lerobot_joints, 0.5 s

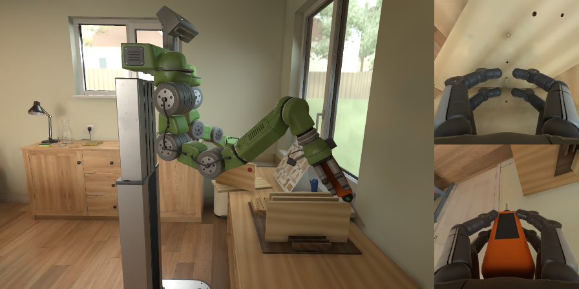R joints 25 -3 67 70 46 -123 -51, 582 -419 1106, 54 -20 -82, 34 94 0, 28, tips 18 -21 144, 18 23 145, -18 27 146, -18 -24 145. L joints 49 8 53 17 34 -103 131, 382 536 776, -6 -11 -99, 86 -52 1, 15, tips 19 16 130, 18 -15 130, -18 -16 130, -18 16 130. Torso joints 751. Base. Camera 235 -1094 1362, 0 98 -20, 100 0 1
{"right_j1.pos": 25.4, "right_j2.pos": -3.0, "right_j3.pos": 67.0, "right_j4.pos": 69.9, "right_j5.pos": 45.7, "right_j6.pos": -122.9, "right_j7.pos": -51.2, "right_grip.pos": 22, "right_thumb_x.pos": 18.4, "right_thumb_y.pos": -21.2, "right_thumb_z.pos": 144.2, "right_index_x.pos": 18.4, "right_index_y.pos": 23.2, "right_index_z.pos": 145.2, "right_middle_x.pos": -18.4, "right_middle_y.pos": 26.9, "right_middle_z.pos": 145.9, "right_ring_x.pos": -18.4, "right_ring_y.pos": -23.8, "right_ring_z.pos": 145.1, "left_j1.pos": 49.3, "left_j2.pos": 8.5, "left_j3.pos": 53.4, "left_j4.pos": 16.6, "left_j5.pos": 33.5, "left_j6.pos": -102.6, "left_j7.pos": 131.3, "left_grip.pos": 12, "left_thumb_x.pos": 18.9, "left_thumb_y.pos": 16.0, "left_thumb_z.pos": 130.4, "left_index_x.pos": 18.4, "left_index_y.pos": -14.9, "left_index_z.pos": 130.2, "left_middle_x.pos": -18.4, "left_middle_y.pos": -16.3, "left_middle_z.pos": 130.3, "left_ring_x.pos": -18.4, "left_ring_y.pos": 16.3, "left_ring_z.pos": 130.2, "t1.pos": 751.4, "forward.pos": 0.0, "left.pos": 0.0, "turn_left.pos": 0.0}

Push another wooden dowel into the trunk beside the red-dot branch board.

{"right_j1.pos": 25.4, "right_j2.pos": -3.1, "right_j3.pos": 67.1, "right_j4.pos": 70.0, "right_j5.pos": 45.8, "right_j6.pos": -123.0, "right_j7.pos": -51.2, "right_grip.pos": 11, "right_thumb_x.pos": 17.7, "right_thumb_y.pos": 13.6, "right_thumb_z.pos": 125.2, "right_index_x.pos": 21.4, "right_index_y.pos": -25.8, "right_index_z.pos": 112.2, "right_middle_x.pos": -15.4, "right_middle_y.pos": -25.0, "right_middle_z.pos": 114.9, "right_ring_x.pos": -15.4, "right_ring_y.pos": 25.2, "right_ring_z.pos": 114.0, "left_j1.pos": 49.0, "left_j2.pos": 6.1, "left_j3.pos": 53.9, "left_j4.pos": 18.5, "left_j5.pos": 32.2, "left_j6.pos": -100.5, "left_j7.pos": 129.4, "left_grip.pos": 13, "left_thumb_x.pos": 18.9, "left_thumb_y.pos": 15.5, "left_thumb_z.pos": 130.3, "left_index_x.pos": 18.4, "left_index_y.pos": -16.1, "left_index_z.pos": 130.2, "left_middle_x.pos": -18.4, "left_middle_y.pos": -16.0, "left_middle_z.pos": 130.3, "left_ring_x.pos": -18.4, "left_ring_y.pos": 16.0, "left_ring_z.pos": 130.1, "t1.pos": 751.5, "forward.pos": 0.0, "left.pos": 0.2, "turn_left.pos": 0.0}
